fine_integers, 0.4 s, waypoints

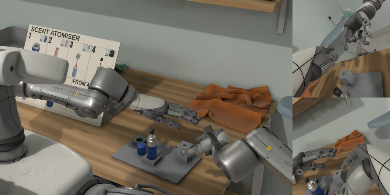R 549 -141 128, 12 85 -51, 99 -14 0, 39, tips 12 13 134, 16 89 135, 7 47 80, -11 43 71. L 576 -30 105, 14 -23 -96, -51 81 -27, 39, tips 30 -105 101, 29 -155 104, 5 -166 110, -19 -157 105. Camera -372 -555 816, 75 46 -47, 52 -86 -1
54867,-14058,12785,-17205,-14882,-9826,3868,1245,1308,13377,1574,8870,13492,653,4722,8034,-1063,4325,7092,57626,-2970,10521,-8442,29266,-4019,3939,3041,-10457,10124,2863,-15476,10426,481,-16555,11032,-1873,-15674,10508

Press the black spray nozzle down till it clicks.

54909,-14064,12746,-17191,-14926,-9851,3885,1200,1258,13377,1568,8886,13493,651,4723,8044,-1063,4320,7042,58060,-5594,6521,-7838,28264,-7016,3946,3037,-10451,10132,2854,-15516,10408,518,-16526,11039,-1864,-15674,10508
